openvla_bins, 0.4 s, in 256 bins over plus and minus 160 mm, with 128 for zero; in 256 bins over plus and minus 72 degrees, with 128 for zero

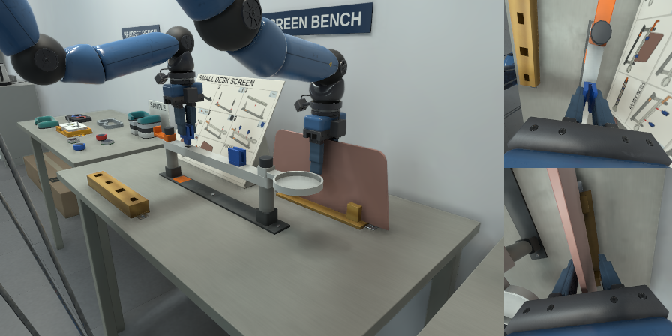R 167 -5 839, 2 94 33, 74 -24 63, 39. L -178 -105 972, 2 94 33, 75 -24 62, 20. Base. Camera 387, -2 -94 -33

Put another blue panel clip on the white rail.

128 128 128 128 128 128 106 128 148 135 128 128 128 0 128 128 128
